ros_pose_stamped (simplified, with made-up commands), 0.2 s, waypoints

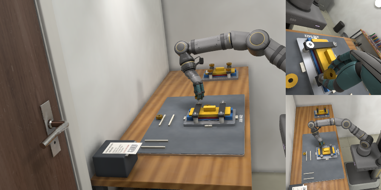R 497 -74 851, 0 -1 -100, -48 88 -1, 23, tips 13 21 104, 20 56 105, 5 57 105. Base. Camera 285 1287 1338, 30 -90 -31, -95 -27 -14
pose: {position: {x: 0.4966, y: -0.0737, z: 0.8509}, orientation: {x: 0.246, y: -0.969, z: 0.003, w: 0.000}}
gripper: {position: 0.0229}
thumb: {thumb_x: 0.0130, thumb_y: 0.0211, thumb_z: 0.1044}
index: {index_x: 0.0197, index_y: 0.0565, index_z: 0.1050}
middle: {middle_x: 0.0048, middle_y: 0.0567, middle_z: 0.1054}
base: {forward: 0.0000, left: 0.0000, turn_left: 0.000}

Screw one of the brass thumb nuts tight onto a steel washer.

pose: {position: {x: 0.4966, y: -0.0735, z: 0.8470}, orientation: {x: 0.246, y: -0.969, z: 0.001, w: 0.000}}
gripper: {position: 0.0075}
thumb: {thumb_x: 0.0141, thumb_y: 0.0303, thumb_z: 0.1024}
index: {index_x: 0.0191, index_y: 0.0521, index_z: 0.1039}
middle: {middle_x: 0.0047, middle_y: 0.0516, middle_z: 0.1038}
base: {forward: -0.0001, left: -0.0001, turn_left: 0.000}
